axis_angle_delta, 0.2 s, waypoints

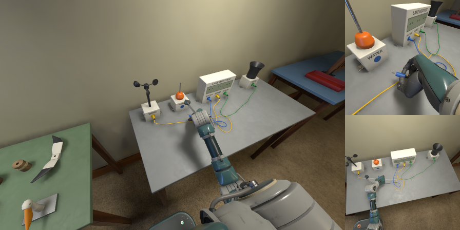R 550 -356 44, 47 20 -86, 37 -93 -2, 1, tips 18 34 106, 19 56 108, 7 45 63, -10 43 56, -22 41 51. Base. Head -24 48. Camera 124 -36 647, 61 -27 -74, -41 -91 0

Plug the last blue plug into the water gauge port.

position: 2.8 0.3 -0.5; rotation: -0.03 0.02 -1.00 12.5; gripper: 0.0; thumb: 0.1 0.9 -0.4; index: 0.2 -1.0 -0.5; middle: 0.0 0.0 0.0; ring: 0.0 0.0 0.0; little: 0.1 0.0 0.0
base: 0.0 0.0 0.0
